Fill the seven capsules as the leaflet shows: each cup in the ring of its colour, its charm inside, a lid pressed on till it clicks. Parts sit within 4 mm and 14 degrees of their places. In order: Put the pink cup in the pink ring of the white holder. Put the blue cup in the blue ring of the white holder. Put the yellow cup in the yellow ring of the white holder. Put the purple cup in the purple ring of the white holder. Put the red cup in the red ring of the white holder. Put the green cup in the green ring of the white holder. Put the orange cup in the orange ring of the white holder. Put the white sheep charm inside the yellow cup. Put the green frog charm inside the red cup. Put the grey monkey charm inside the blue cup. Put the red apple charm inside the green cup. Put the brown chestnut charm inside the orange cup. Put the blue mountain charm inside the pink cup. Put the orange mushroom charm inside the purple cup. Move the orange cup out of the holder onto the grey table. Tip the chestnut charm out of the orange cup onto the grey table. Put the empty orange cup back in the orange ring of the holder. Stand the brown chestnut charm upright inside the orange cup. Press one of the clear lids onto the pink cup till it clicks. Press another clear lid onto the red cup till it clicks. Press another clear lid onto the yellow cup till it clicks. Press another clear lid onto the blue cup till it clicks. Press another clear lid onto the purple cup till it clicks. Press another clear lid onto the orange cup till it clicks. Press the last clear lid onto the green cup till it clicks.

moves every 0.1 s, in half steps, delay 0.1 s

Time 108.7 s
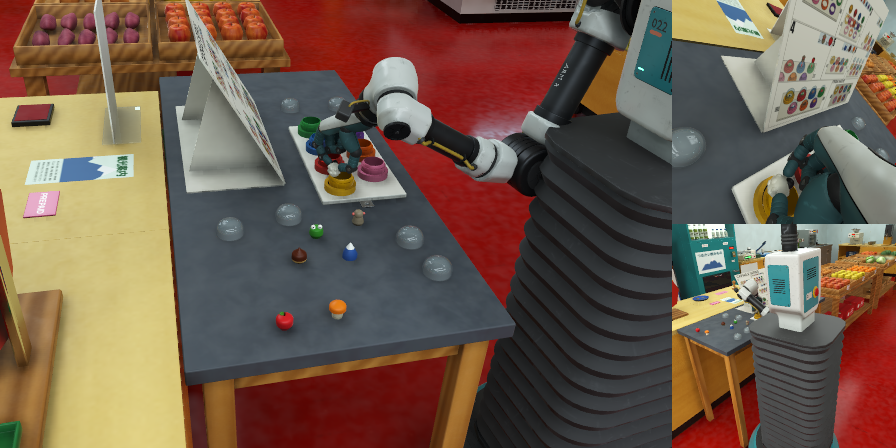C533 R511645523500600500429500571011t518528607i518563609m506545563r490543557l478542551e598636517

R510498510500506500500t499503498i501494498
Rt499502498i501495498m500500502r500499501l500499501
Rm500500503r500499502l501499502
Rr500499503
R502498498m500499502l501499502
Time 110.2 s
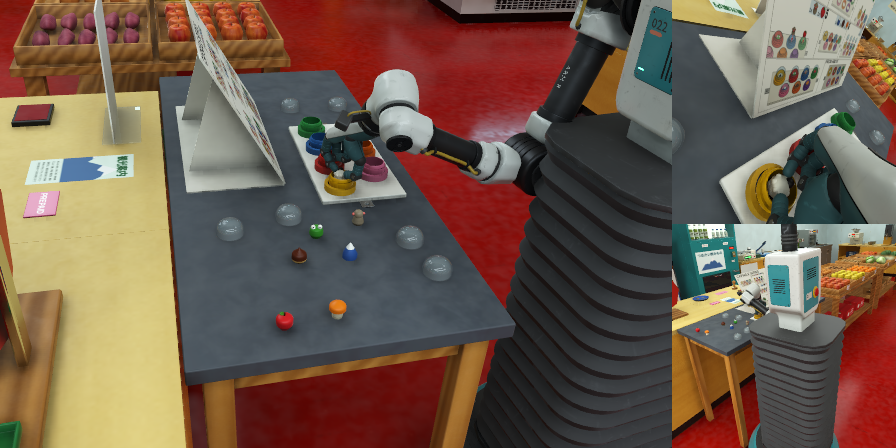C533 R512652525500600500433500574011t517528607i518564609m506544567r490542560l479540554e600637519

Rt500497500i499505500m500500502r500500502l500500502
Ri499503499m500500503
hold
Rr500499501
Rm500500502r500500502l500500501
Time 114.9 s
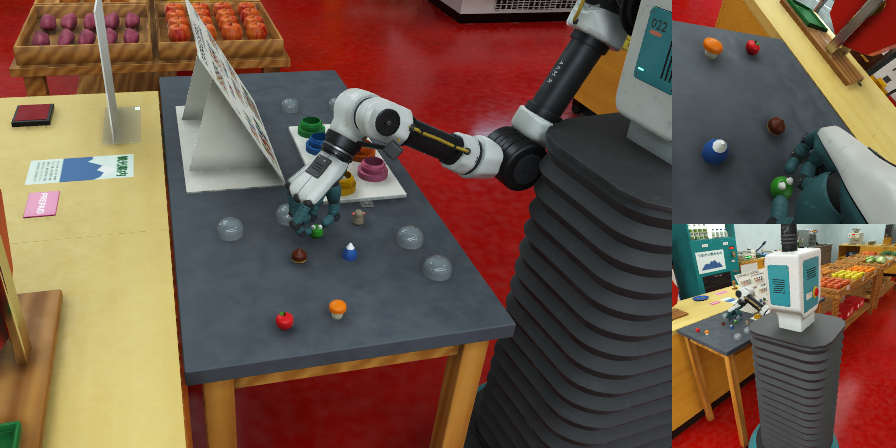C533 R501659486501600501427501432013t517527606i517566608m506543574r490540566l479539559e591633517

Rt500502500i500495500
Rt501503500i501495500
Rt500504500i500497500
Rt500501499i500498498
Rt500504498i501495497m500500497r500500497l500500498
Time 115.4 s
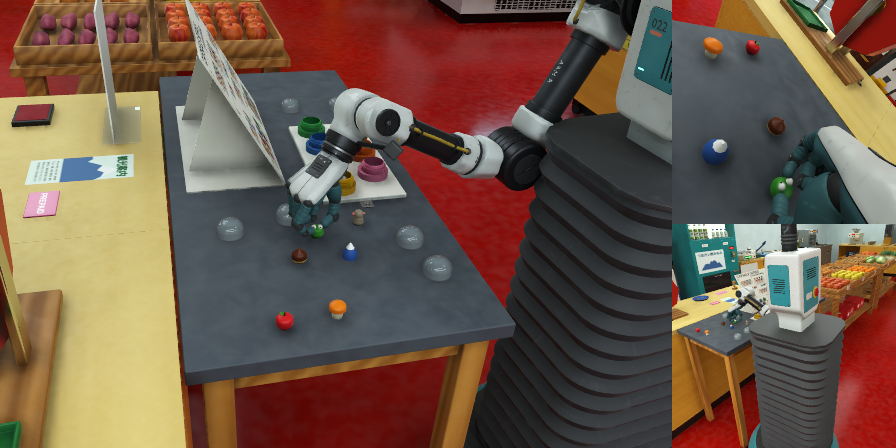C533 R501659486501600501427501432009t517529607i518562609m506543574r490540566l479539559e591633517

R502488498500496500500
R502468500500488500500m500500497r500500497l501500497
R502450514500478502500m500500497r500500497
R505444538498470502500m500500497r500500497l501501498
R509454566498464500500m500500497r500500497l500500498
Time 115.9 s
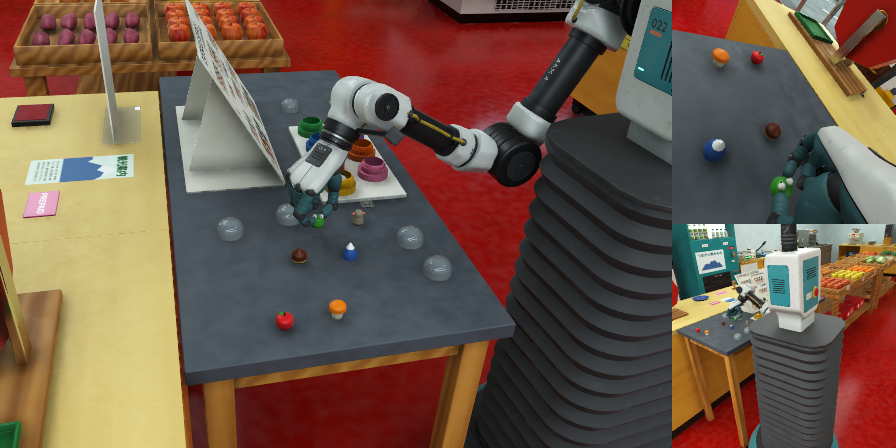C533 R502651489500600500437500422009t517529607i518562608m506543569r490540561l479539556e587632522

R511466590500462500500
R513480598500462500500m500500497r500501497l500500498
R513486596500462500500
R511488592500462498500m500500497r500501498l500501498
R511490590500462498500
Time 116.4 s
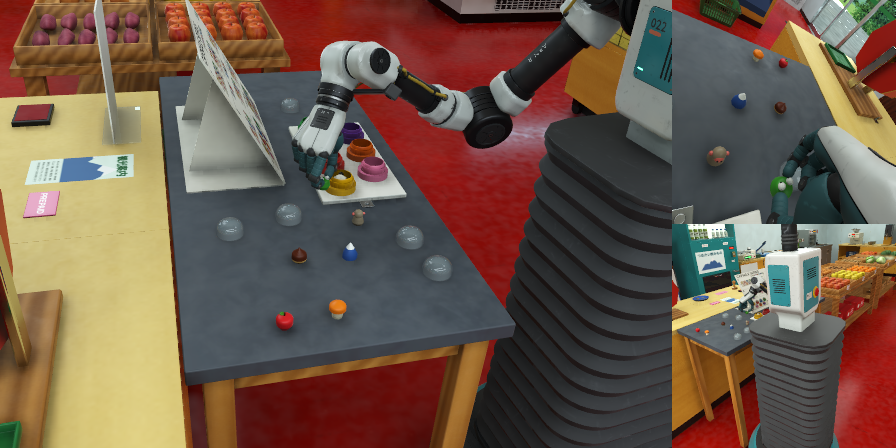C533 R504646512499600501466501406009t518529607i518562608m506543565r490541558l479540553e582625554

R511494592498462498500t500503497m500501498r499501498
R511496596498462500500
R511496596500462500500m500501499r500501499l500501499
R511496592500464500500
R509496576500470500500
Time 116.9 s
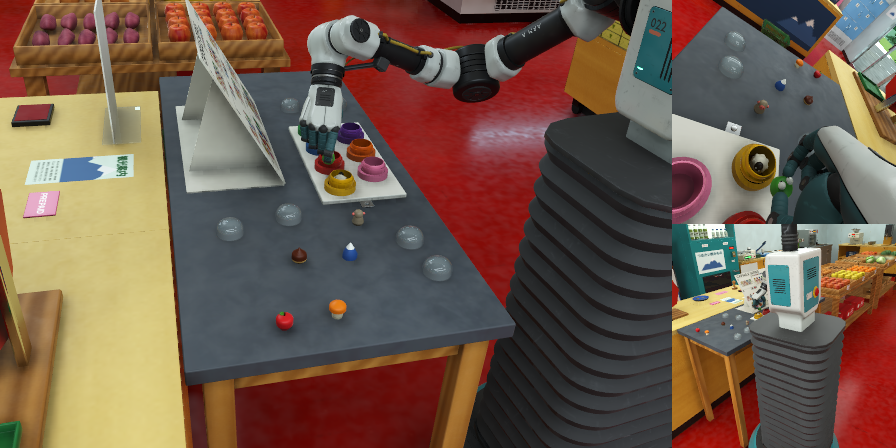C533 R506646536499600500499500400009t518530607i518563609m506545563r490542556l478541551e580611575

R507496556500478500500
R506496532500486498500
R504496514
hold
hold
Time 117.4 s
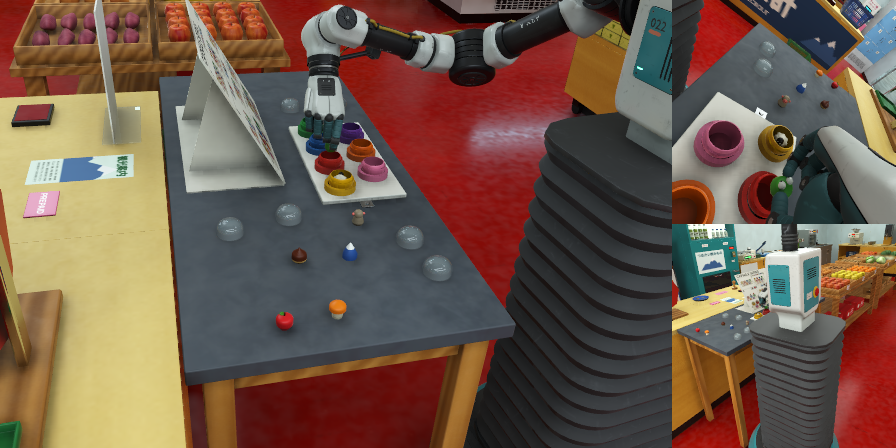C533 R507646545500600500510500401009t518530607i518563609m506545563r490542556l478541551e579607579

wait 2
R502510500
R502522500
R502526500502500502500
R502520498
R502510498
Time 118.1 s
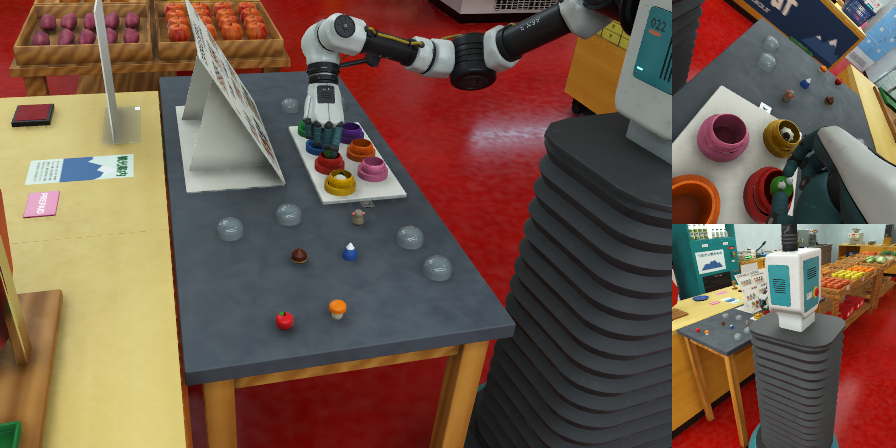C533 R507651545500600500510501401009t518530607i518563609m506545563r490542556l478541551e579610577

R502502498t499502499i501496498r500501500
R502498500t500501499i500498499
Rt500499500i500501500r500499500
Rt500496501i499503500r500499500
Rt500495500i500505500
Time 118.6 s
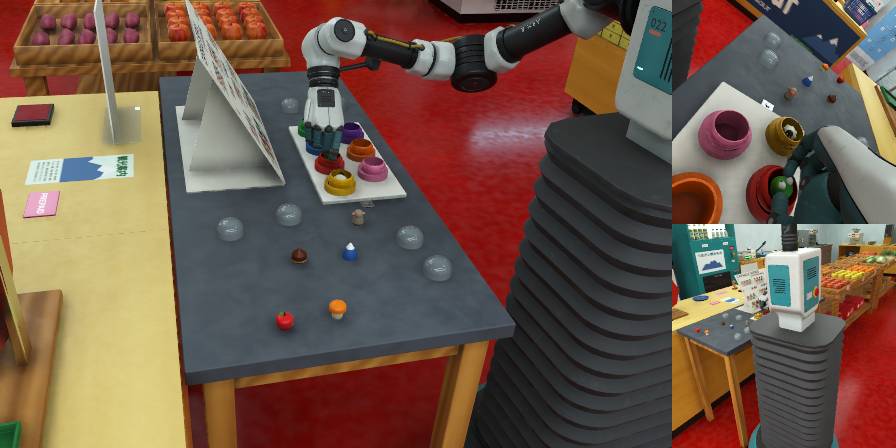C533 R507652545499600500510501401011t518528607i518563608m506545563r491542556l478541551e580610577

Rt500497500
Ri500503500
hold
hold
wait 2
R502480494498508500500t499497500i499506500m500499505r500500503l500500503
